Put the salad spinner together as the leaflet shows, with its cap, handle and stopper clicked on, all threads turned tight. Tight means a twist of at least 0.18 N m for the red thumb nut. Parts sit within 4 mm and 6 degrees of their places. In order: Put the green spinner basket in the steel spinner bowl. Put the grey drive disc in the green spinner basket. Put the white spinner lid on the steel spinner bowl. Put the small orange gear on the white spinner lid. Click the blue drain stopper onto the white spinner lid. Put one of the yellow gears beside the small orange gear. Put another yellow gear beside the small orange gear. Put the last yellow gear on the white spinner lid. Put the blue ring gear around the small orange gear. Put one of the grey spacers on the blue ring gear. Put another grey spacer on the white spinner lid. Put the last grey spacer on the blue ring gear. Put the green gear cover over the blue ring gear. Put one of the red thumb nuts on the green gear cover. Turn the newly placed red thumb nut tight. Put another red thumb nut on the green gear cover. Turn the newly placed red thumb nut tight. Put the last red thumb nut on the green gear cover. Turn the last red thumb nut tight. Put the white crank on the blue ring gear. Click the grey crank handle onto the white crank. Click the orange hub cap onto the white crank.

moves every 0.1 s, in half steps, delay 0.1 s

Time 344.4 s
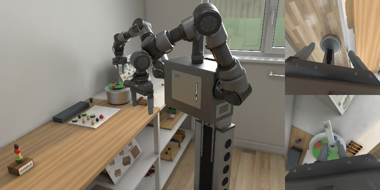C520 R450634745500600500596500528028e496540699 L491611511500600500442500582110e556516503

B509500497
hold
hold
R502498501
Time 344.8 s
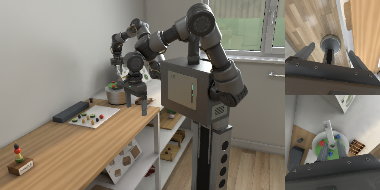C520 R449634744500600500596500527028e494540698 L489611509500600500443500582110e554516502

hold
hold
hold
hold
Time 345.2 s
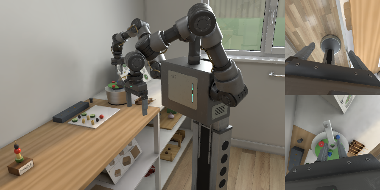C520 R449634745500600500596500527028e494540698 L489611510500600500443500582110e554516502

hold
R501500494500506500500
R498500486500512500500
R497502477500520500500
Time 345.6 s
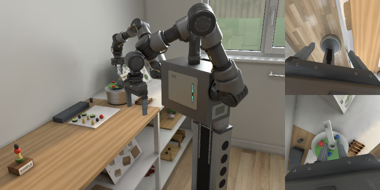C520 R449634744500600500597500525028e495540698 L489610510500600500443500582110e554516502

R496502470500528500500
R496502463500534500500
R495502461500536500500
R495504461500536500500
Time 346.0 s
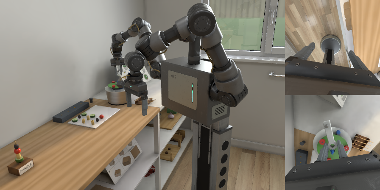C520 R448634738500600500600500506028e497539699 L489611510500600500443500582110e554516502

R496504459500538500500
R496504459500538500500
R495504461500538500500
R495506463498536499500
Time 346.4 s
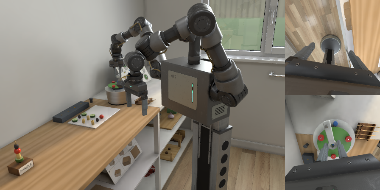C520 R448635730500600500598500480028e500539700 L489611510500600500443500582110e554516502

R497508466498532499500
R497512477500524500500
R499514488500518500500
R500510496500510500500
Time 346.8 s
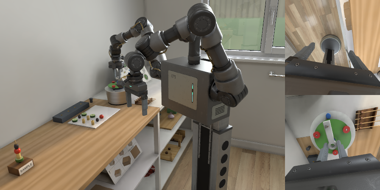C520 R447637725500600500592500461028e501540701 L489611510500600500443500582110e554516502

hold
R500502500
R500500500
hold
hold
